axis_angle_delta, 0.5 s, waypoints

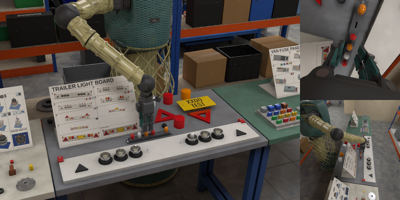R 754 -263 78, 1 0 -100, 100 -2 1, 40. Base. Camera 2149 -792 1058, -81 32 -49, 36 93 1

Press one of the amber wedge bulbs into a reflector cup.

position: -0.1 0.0 -0.5; rotation: -0.70 0.70 -0.14 0.2
base: 0.0 0.0 0.0
